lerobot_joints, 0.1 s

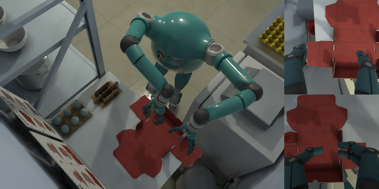R joints 144 24 -102 76 -78 78 7, 561 75 130, 37 -14 -92, -33 -94 1, 31, tips 0 -27 130, 12 21 131, -12 22 131. L joints 122 82 -88 97 -80 70 -68, 599 270 131, 32 -13 -94, -35 -94 0, 126, tips 0 75 145, 12 -74 147, -12 -74 146. Torso joints 397. Base. Camera 1026 221 1376, -41 -18 -89, -47 88 4
{"right_j1.pos": 143.7, "right_j2.pos": 23.9, "right_j3.pos": -101.9, "right_j4.pos": 75.6, "right_j5.pos": -78.5, "right_j6.pos": 77.5, "right_j7.pos": 7.1, "right_grip.pos": 25, "right_thumb_x.pos": 0.0, "right_thumb_y.pos": -26.9, "right_thumb_z.pos": 129.7, "right_index_x.pos": 11.5, "right_index_y.pos": 21.1, "right_index_z.pos": 130.7, "right_middle_x.pos": -11.5, "right_middle_y.pos": 21.5, "right_middle_z.pos": 130.6, "left_j1.pos": 122.5, "left_j2.pos": 81.5, "left_j3.pos": -88.0, "left_j4.pos": 96.8, "left_j5.pos": -80.3, "left_j6.pos": 69.9, "left_j7.pos": -68.3, "left_grip.pos": 100, "left_thumb_x.pos": 0.0, "left_thumb_y.pos": 75.1, "left_thumb_z.pos": 145.4, "left_index_x.pos": 11.5, "left_index_y.pos": -73.9, "left_index_z.pos": 146.6, "left_middle_x.pos": -11.5, "left_middle_y.pos": -74.2, "left_middle_z.pos": 146.4, "t1.pos": 396.9, "forward.pos": 0.0, "left.pos": 0.0, "turn_left.pos": 0.0}

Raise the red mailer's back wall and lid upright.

{"right_j1.pos": 143.6, "right_j2.pos": 23.9, "right_j3.pos": -101.9, "right_j4.pos": 75.5, "right_j5.pos": -78.5, "right_j6.pos": 77.5, "right_j7.pos": 7.1, "right_grip.pos": 19, "right_thumb_x.pos": 0.0, "right_thumb_y.pos": -19.4, "right_thumb_z.pos": 128.2, "right_index_x.pos": 11.5, "right_index_y.pos": 18.0, "right_index_z.pos": 129.7, "right_middle_x.pos": -11.5, "right_middle_y.pos": 18.8, "right_middle_z.pos": 129.6, "left_j1.pos": 122.4, "left_j2.pos": 81.5, "left_j3.pos": -88.1, "left_j4.pos": 96.7, "left_j5.pos": -80.3, "left_j6.pos": 69.9, "left_j7.pos": -68.3, "left_grip.pos": 100, "left_thumb_x.pos": 0.0, "left_thumb_y.pos": 75.3, "left_thumb_z.pos": 145.3, "left_index_x.pos": 11.5, "left_index_y.pos": -73.8, "left_index_z.pos": 146.7, "left_middle_x.pos": -11.5, "left_middle_y.pos": -74.6, "left_middle_z.pos": 146.3, "t1.pos": 396.9, "forward.pos": 0.0, "left.pos": 0.0, "turn_left.pos": 0.0}
